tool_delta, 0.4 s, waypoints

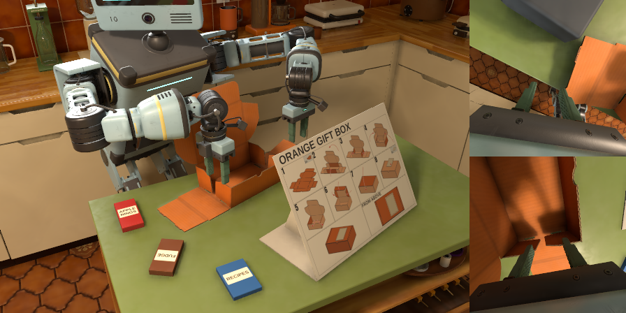R -64 679 1039, 3 100 -2, 66 -3 -75, 56. L 197 719 1331, 0 100 1, -76 1 -65, 44. Base. Camera 762, -1 51 86, 100 2 0

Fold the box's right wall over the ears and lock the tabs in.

R498503517503500500501 L504505493499500500501 B500500500
